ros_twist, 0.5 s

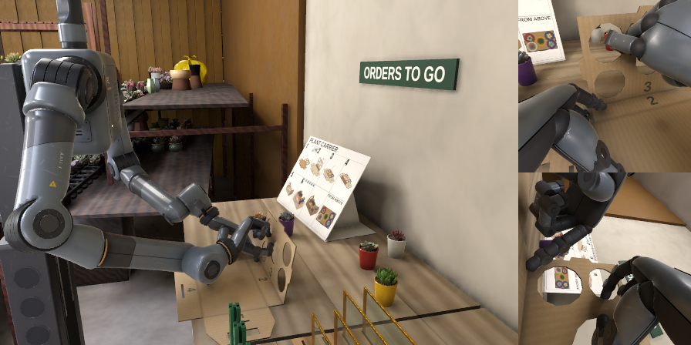R 519 -182 97, 96 7 -28, 12 79 60, 11, tips 17 26 109, 25 63 110, 6 45 63, -14 43 56. L 428 -114 11, 0 -55 -84, -100 -8 5, 69, tips 18 12 122, 29 -104 124, 6 -44 71, -13 -41 63. Base. Camera 285 -1102 540, 20 94 -26, 98 -21 -1

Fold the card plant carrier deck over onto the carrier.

right_twist: {linear: {x: -0.009, y: -0.005, z: 0.025}, angular: {x: 0.07, y: 0.14, z: -0.07}}
right_gripper: {position: 0.016}
right_thumb: {thumb_x: -0.009, thumb_y: -0.040, thumb_z: 0.014}
right_index: {index_x: 0.003, index_y: 0.042, index_z: 0.016}
right_middle: {middle_x: 0.000, middle_y: -0.001, middle_z: 0.004}
right_ring: {ring_x: 0.000, ring_y: -0.002, ring_z: 0.004}
left_twist: {linear: {x: 0.000, y: -0.001, z: 0.007}, angular: {x: 0.00, y: 0.00, z: 0.00}}
left_gripper: {position: 0.058}
left_thumb: {thumb_x: 0.001, thumb_y: -0.009, thumb_z: 0.002}
left_index: {index_x: 0.000, index_y: 0.007, index_z: 0.001}
left_middle: {middle_x: 0.000, middle_y: 0.000, middle_z: -0.003}
left_ring: {ring_x: 0.000, ring_y: 0.000, ring_z: -0.004}
cmd_vel: {linear: {x: 0.000, y: 0.000}, angular: {z: 0.000}}
